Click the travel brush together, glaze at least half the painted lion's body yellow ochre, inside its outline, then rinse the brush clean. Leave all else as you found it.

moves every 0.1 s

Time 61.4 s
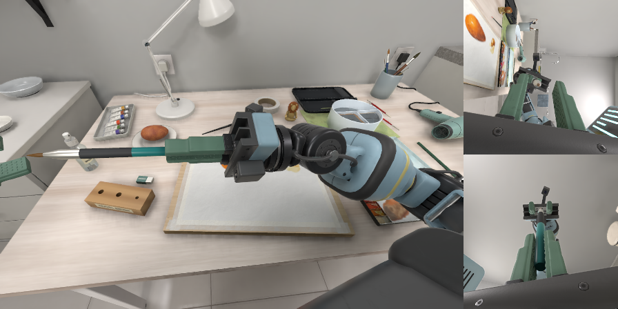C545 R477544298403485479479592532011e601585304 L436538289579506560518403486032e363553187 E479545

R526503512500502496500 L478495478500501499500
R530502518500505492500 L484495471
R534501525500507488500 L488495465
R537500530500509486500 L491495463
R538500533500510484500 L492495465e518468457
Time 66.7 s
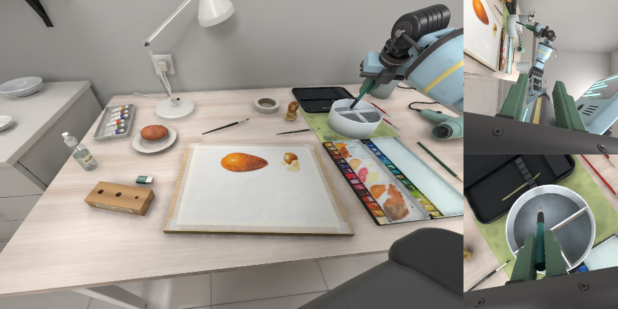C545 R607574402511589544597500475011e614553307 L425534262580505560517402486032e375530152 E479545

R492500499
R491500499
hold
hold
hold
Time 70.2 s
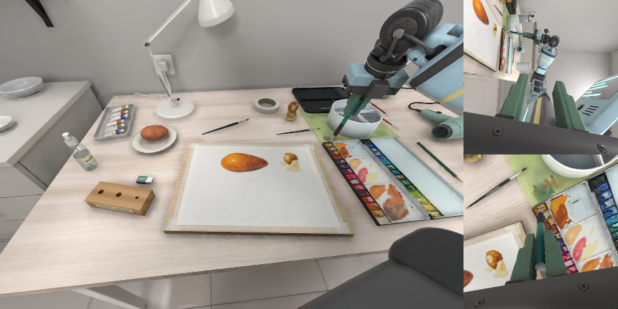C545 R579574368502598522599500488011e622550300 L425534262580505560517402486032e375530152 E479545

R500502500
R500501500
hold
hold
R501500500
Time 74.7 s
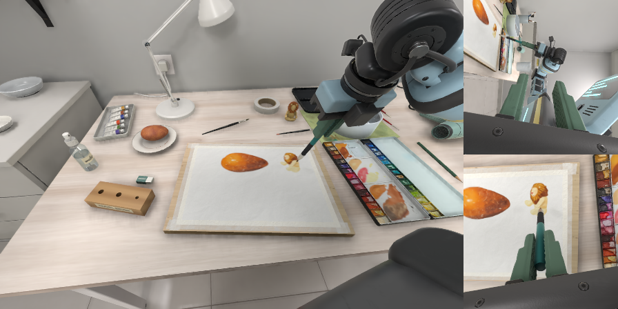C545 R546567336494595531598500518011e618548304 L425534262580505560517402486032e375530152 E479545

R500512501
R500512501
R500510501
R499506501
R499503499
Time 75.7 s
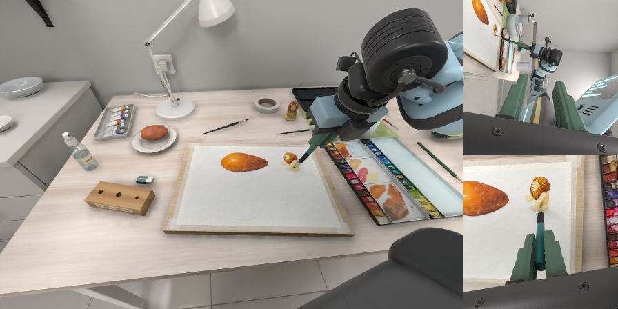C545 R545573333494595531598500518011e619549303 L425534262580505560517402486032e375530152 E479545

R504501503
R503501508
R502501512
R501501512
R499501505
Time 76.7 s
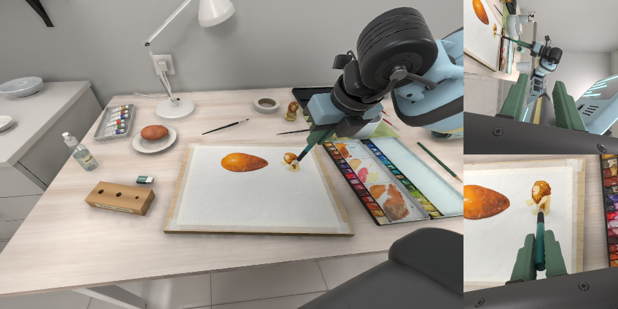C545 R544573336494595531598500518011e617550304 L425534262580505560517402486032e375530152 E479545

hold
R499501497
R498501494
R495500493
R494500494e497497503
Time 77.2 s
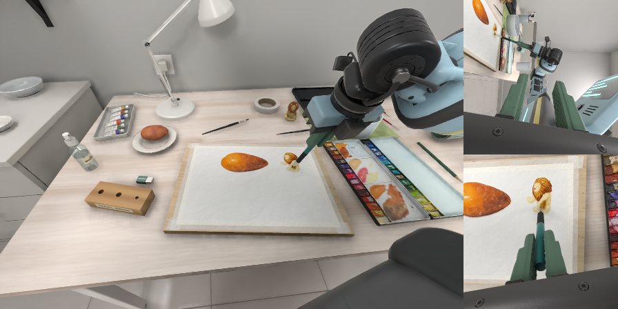C545 R543573334494595531598500518011e617550305 L425534262580505560517402486032e375530152 E479545

R499501496
R505500497
R508500496
R508501497
R508501501
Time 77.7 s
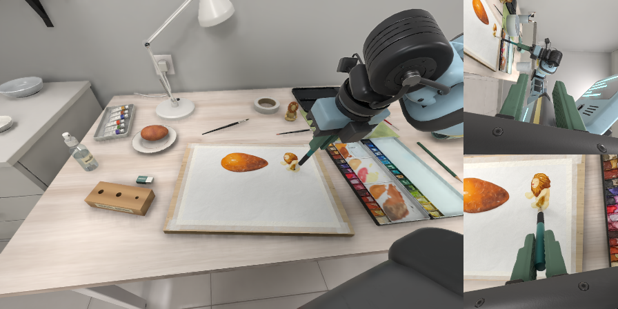C545 R545573332494595531598501518011e619549303 L425534262580505560517402486032e375530152 E479545

R507500505
R505500508
R503501510
R501501510
R501501510
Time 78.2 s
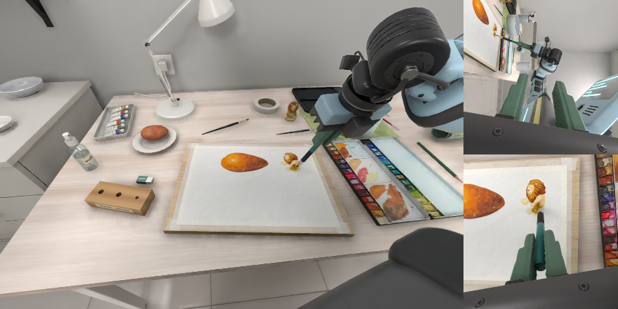C545 R547573336494595531598500518011e620549302 L425534262580505560517402486032e375530152 E479545

R501501510
R501501510
R500501508
R499500507
R497500503
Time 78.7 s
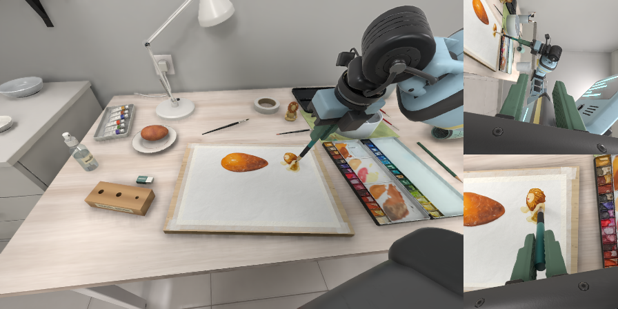C545 R547573340494595531598500518011e619549303 L425534262580505560517402486032e375530152 E479545

R495501499
R495501495
R496500494
R496500493
R495500493
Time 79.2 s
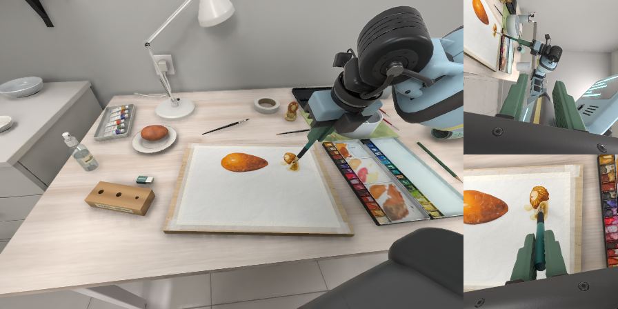C545 R545573338494595531598500518011e618550304 L425534262580505560517402486032e375530152 E479545

R494501494
R494501495
R496500495
R498500493
R498500493
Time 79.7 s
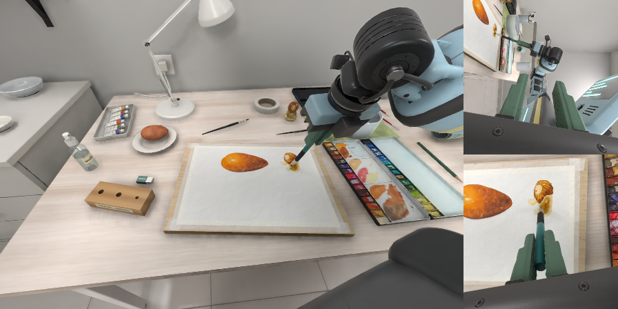C545 R543573335494595531598500518011e616550305 L425534262580505560517402486032e375530152 E479545

R496501495
R493501496
R493500497
R496500497
R500501497
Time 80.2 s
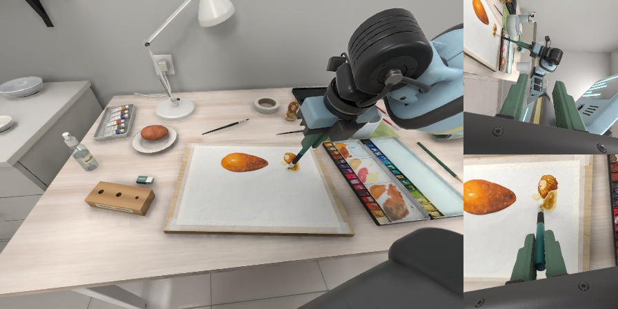C545 R540573333494595531598500518011e614550307 L425534262580505560517402486032e375530152 E479545

R505501498
R508500498
R508500497
R507500496
R507500497
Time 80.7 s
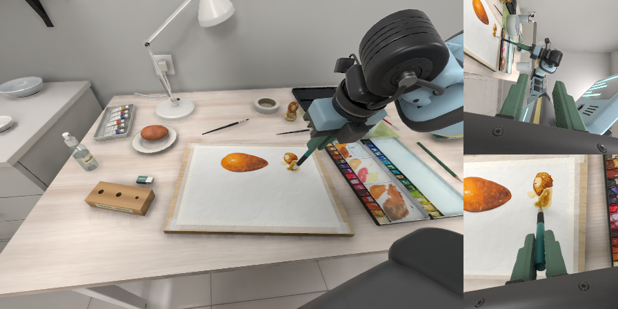C545 R543573331494595531598500518011e618549304 L425534262580505560517402486032e375530152 E479545

R507501498
R506501500
R506501502
R507500504
R506500505
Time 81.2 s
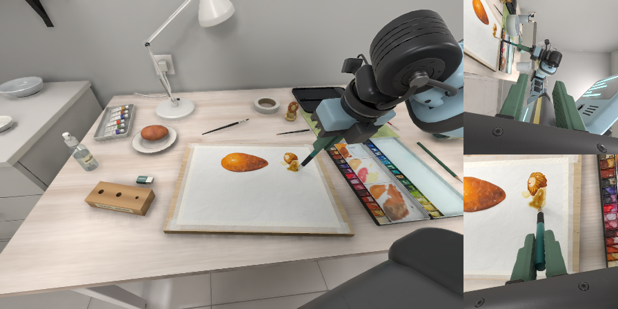C545 R547573331494595531598501518011e621549301 L425534262580505560517402486032e375530152 E479545

R504501506
R503501507
R502501508
R501500508
R500500509
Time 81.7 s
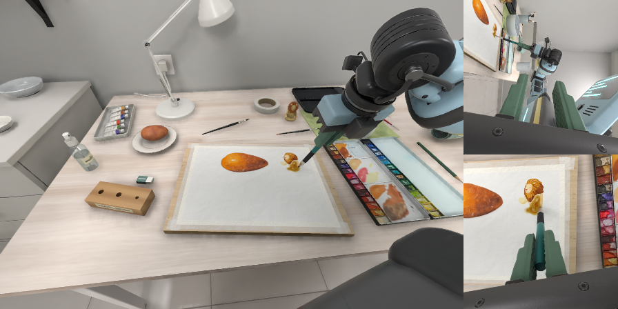C545 R548573335494595531598500518011e621549301 L425534262580505560517402486032e375530152 E479545

R501501509
R501501508
R501501508
R500500508
R500501507
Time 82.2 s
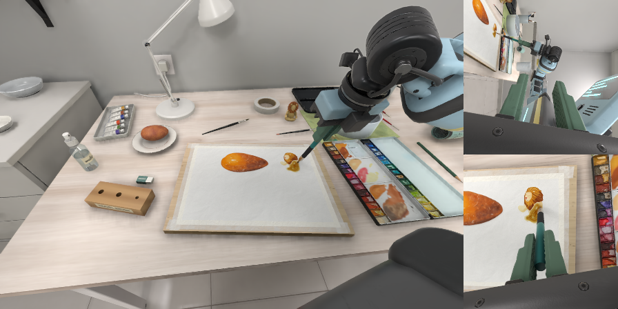C545 R549573340494595531598500518011e620550302 L425534262580505560517402486032e375530152 E479545

R497501503
R495501499
R494500496
R495500494e499496501
R497497495
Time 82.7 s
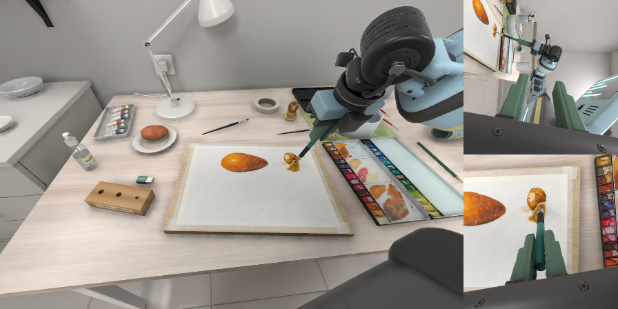C545 R547573339494595531598500518011e619550303 L425534262580505560517402486032e375530152 E479545

R500492498
R500483500
R500475501
R500474501e495488505
R500478500e495487504
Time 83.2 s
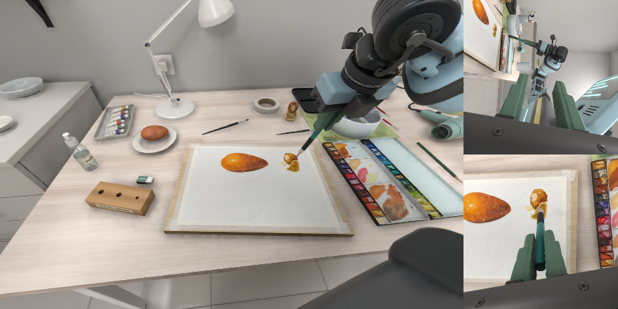C545 R547564338494595531598501518011e617546305 L425534262580505560517402486032e375530152 E479545

R500488500e497491502
R500496500
hold
hold
R504499504500501500500
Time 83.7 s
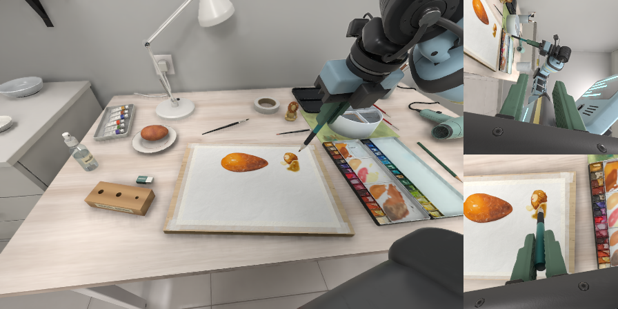C545 R547560338494595531598500518011e616543305 L425534262580505560517402486032e375530152 E479545

R510497510501502500500
R519494518501504500500
R526491525502506499500
R531490530503507499500
R532490531503508500500
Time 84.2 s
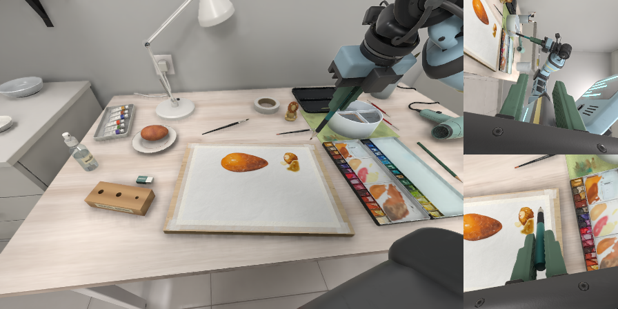C545 R557557349497594533599500510011e620543302 L425534262580505560517402486032e375530152 E479545

R534491532503508500500
R535492533503508499500
R535493533503508499500
R535495534503508500500
R536497535503508500500e501496499
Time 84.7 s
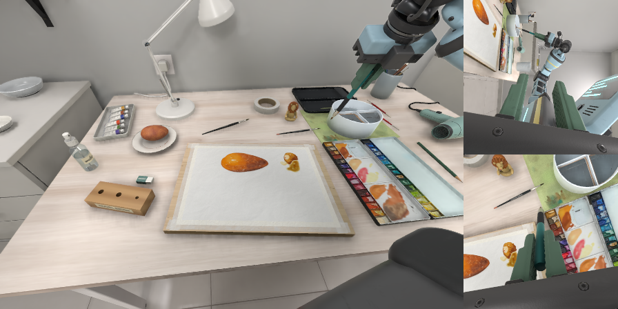C545 R576553367502593538600500495011e621543301 L425534262580505560517402486032e375530152 E479545

R537499535503508499500
R538500535503508499500
R537502535503508499500
R535503534503508499500
R532503531503508499500
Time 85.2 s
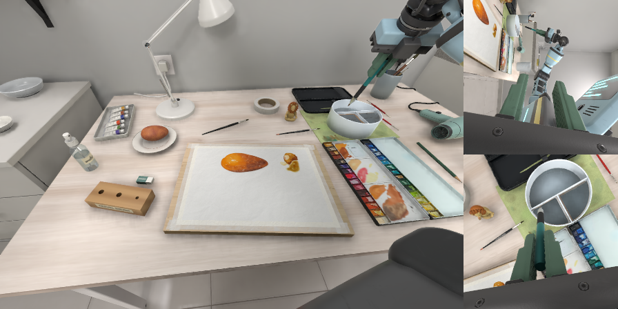C545 R595553385508591541598500481011e619542303 L425534262580505560517402486032e375530152 E479545

R524502523503506499500
R514501515502503500500
R507501507501501500500
hold
hold
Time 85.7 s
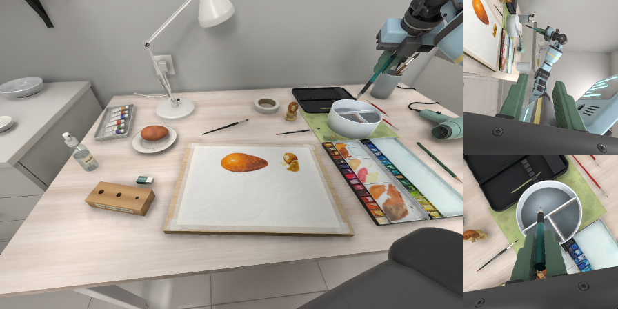C545 R603554393511590542597500475011e617542305 L425534262580505560517402486032e375530152 E479545

R499500500
hold
R499505502
R500510505
R501517508
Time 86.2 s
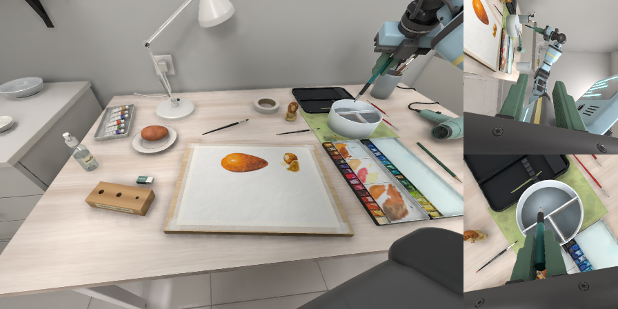C545 R603556394511590542597500475011e617542305 L425534262580505560517402486032e375530152 E479545

R502521510
R502524511
R502524511
R503524510
R503522510
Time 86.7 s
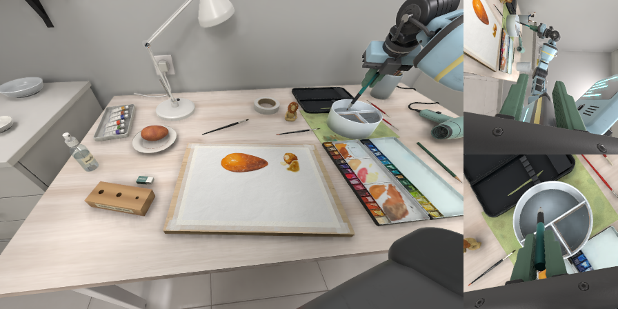C545 R604568399511590542597500475011e615546306 L425534262580505560517402486032e375530152 E479545

R503518508
R500512505
R488506501
R479501499
R494499500
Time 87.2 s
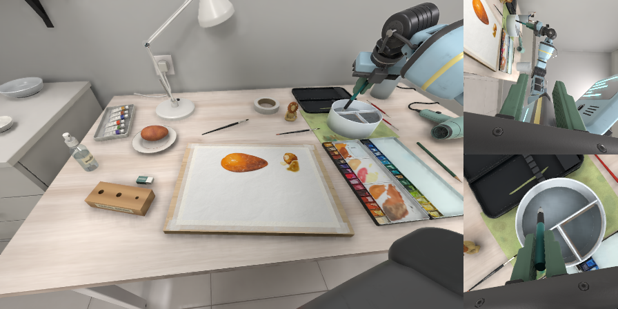C545 R600574401511590542597500475011e614548307 L425534262580505560517402486032e375530152 E479545

R518500502
R532500503
R528500503
R506499501
R481499498
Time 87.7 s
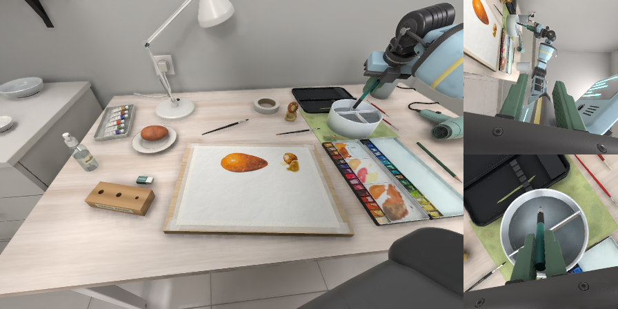C545 R609574402511590542597500475011e615548307 L425534262580505560517402486032e375530152 E479545

R469500496e498499502
R473500496
R495500499
R518500502
R531500504
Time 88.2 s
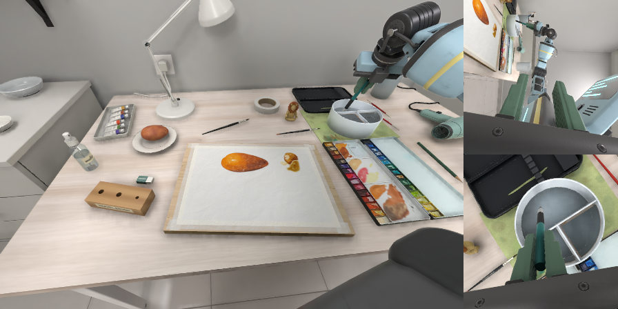C545 R603574401511590542597500475011e615547307 L425534262580505560517402486032e375530152 E479545

R527500504
R505500501
R482500498
R470500496
R472500496
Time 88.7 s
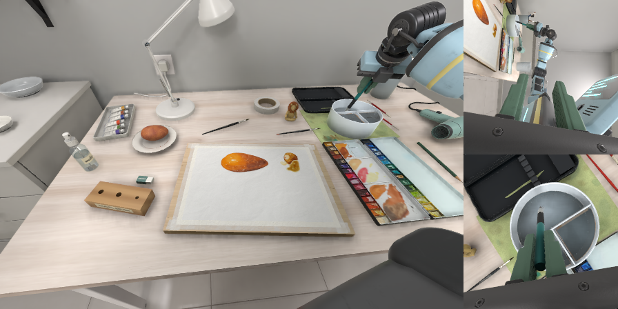C545 R603574402511590542597500475011e615547307 L425534262580505560517402486032e375530152 E479545

R494500499
R518500502
R532500504
R528500504
R505500501
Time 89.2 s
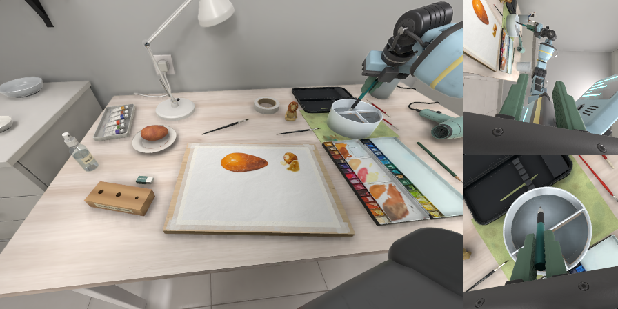C545 R609574402511590542597500475011e615547307 L425534262580505560517402486032e375530152 E479545

R481500498
R470500496
R473500496
R494500499
R518500502
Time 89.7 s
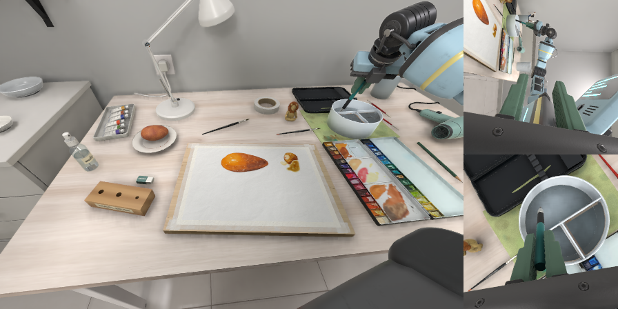C545 R600574401511590542597500475011e614548307 L425534262580505560517402486032e375530152 E479545

R531500504
R528500503
R505500501
R482499498
R469500496
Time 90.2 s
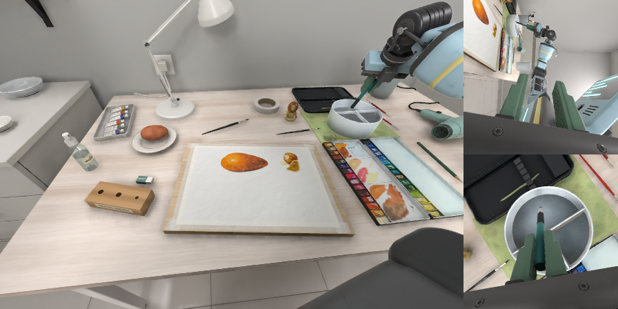C545 R606574402511590542597500475011e615547307 L425534262580505560517402486032e375530152 E479545

R472500496
R494500500
R519500502
R532500503
R528500503
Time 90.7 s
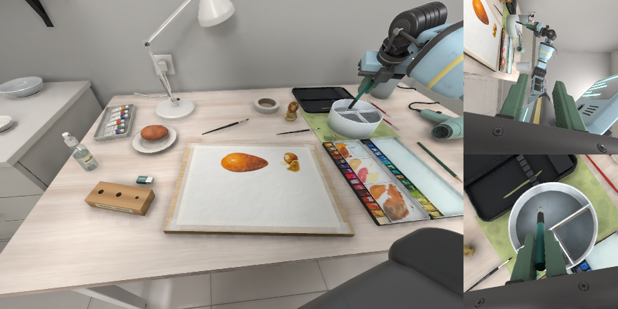C545 R607574402511590542597500475011e615548307 L425534262580505560517402486032e375530152 E479545

R505500501e502496498
R483500498
R482499498
hold
hold
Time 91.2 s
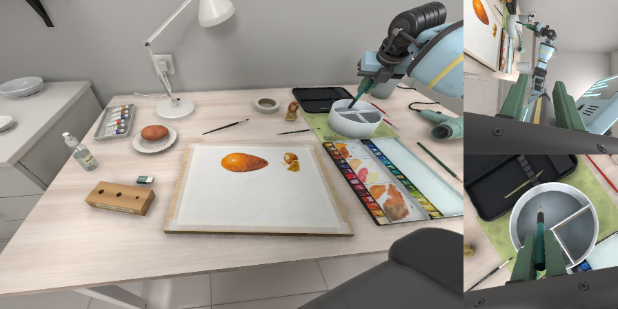C545 R605574402511590542597500475011e615547307 L425534262580505560517402486032e375530152 E479545

R500500500
hold
hold
hold
hold
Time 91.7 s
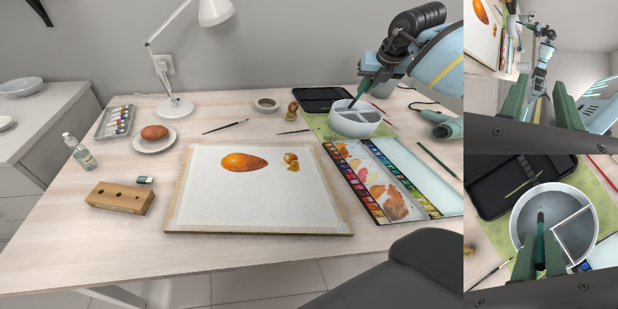C545 R605574402511590542597500475011e615547307 L425534262580505560517402486032e375530152 E479545

hold
hold
hold
hold
hold
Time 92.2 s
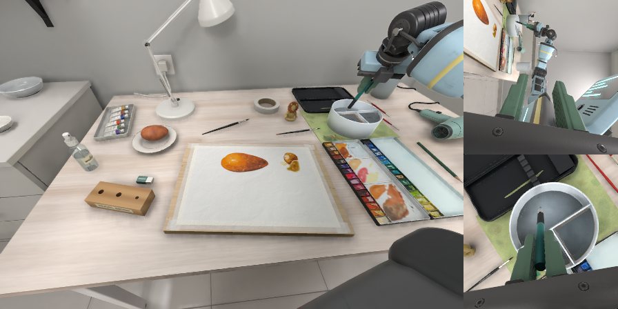C545 R605574402511590542597500475011e615547307 L425534262580505560517402486032e375530152 E479545

L500500500500500500497
R499495498
R498489495
R497480491
R497473488
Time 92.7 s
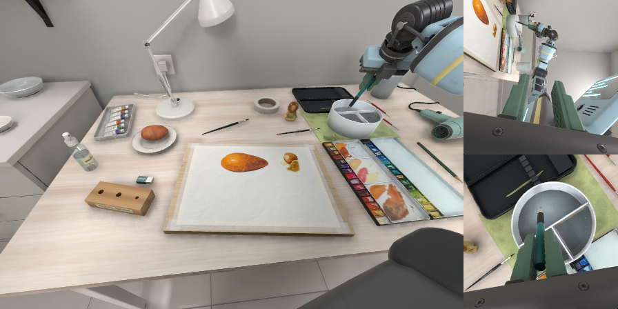C545 R604569400511590542597500475011e616546306 L425534262580505560517402486029e375530152 E479545

R496468485
R494467484500500501500
R487472482500498504500
R478479479500496507500
R468487475500493511500
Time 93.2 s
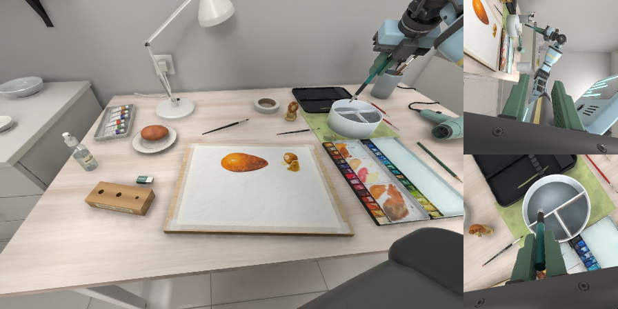C545 R598554390505590543597505478011e619542303 L425534262580505560517402486029e375530152 E479545

R461492473499491514500
R458495472499491516500
R456496472500491517500
R456496471500490517500
R455495471500490517500
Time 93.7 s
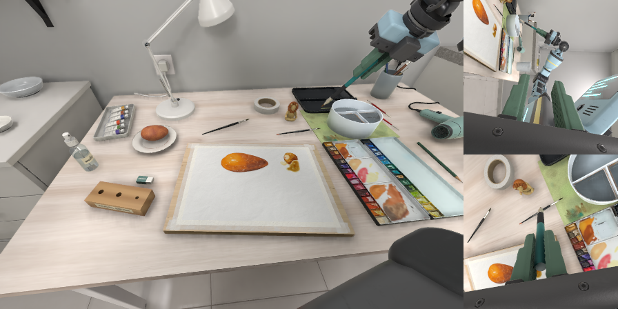C545 R576551375474587541595531494011e625544297 L425534262580505560517402486029e375530152 E479545

R456495471500490517500
R456496471499490517500e511499487
R456496470499490517500
R456495470500490517500
R457496471500490517500
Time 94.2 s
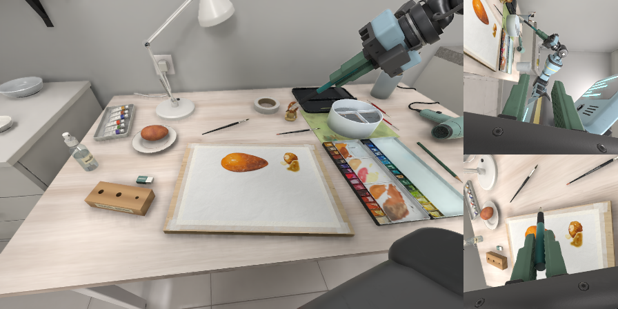C545 R553548359443575533581558510011e630544291 L425534262580505560517402486029e375530152 E479545

R457497471500490517500
R457497470500490517500
R457496470500490517500
R457497469500490517500
R458497469500490517500 L500500501
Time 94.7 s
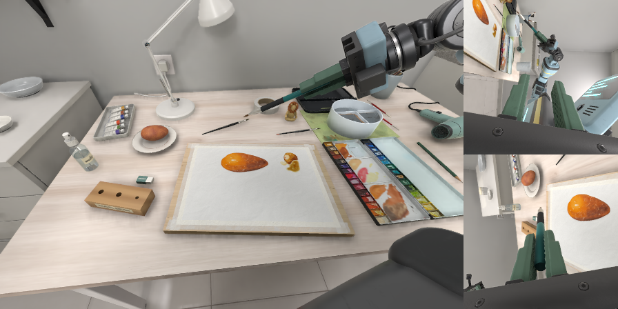C545 R531546342418554521558578523011e632546288 L425534262580505560517402486029e375530152 E479545

R459498469500490517500 L501501505
R459498470500490517500 L502502512
R459499470500490516500 L504504522
R459499470500490516500e490511513 L505506531
R460499470501491516500 L507506537
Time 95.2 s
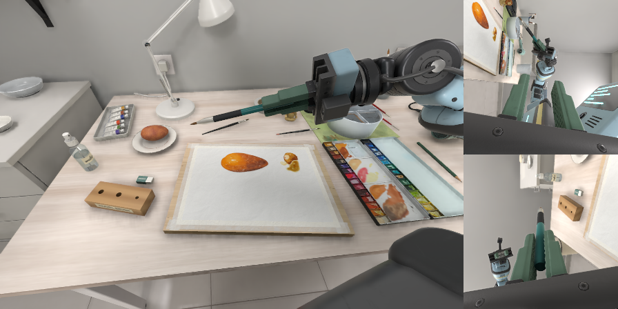C545 R509546326404527504527591530011e629551292 L427536271580505560517402486029e369537162 E479545

R460498469501491517500 L508506539
R461499469500490517500 L508506538
R462500469500490516500 L508506536
R462500469500491516500 L513506531
R464500471500492515500 L519505523
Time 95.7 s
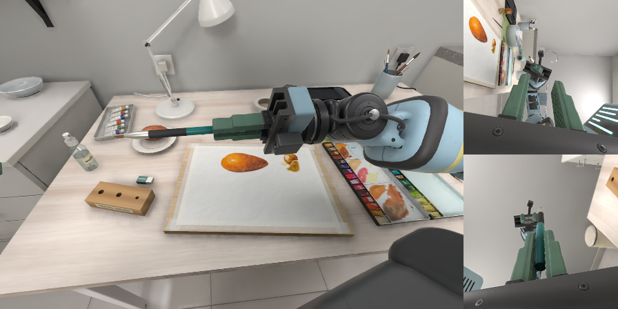C545 R488545309401498487493594533011e616566302 L432539290580505559516402486029e363555186 E479545

R468499476500493511500 L526505515
R474499484500495507500 L529505509
R479498490 L528504505e500497518
R482498495 L525503504
R484497497 L521502504
